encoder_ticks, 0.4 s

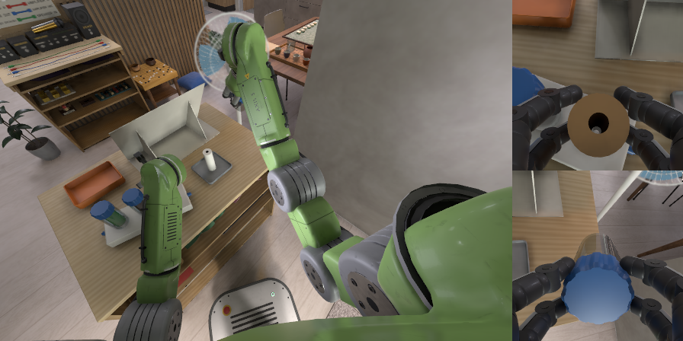R joints -10 17 81 35 130 120 -156, 685 -136 345, 60 -7 -80, 38 -85 36, 37, tips 19 -26 145, 18 27 145, -18 28 145, -18 -28 145. L joints -15 -34 79 75 114 111 -85, 540 205 167, 54 37 -75, 56 -83 0, 26, tips 18 21 147, 18 -21 147, -18 -24 148, -18 24 148. Torso joints 659. Base. Camera 104 -20 716, 56 -16 -81, -28 -96 0
1937,2245,2970,2445,3522,3411,277,37,19,-26,145,18,27,145,-18,28,145,-18,-28,145,1877,1665,2947,2906,3347,3306,1081,26,18,21,147,18,-21,147,-18,-24,148,-18,24,148,659,0,0,2048

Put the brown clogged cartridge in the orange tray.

1937,2245,2971,2445,3521,3411,277,22,18,7,129,20,-20,119,-16,-21,117,-16,20,118,1880,1666,2947,2906,3349,3305,1079,27,18,22,146,18,-22,147,-18,-13,144,-18,13,144,659,0,0,2048
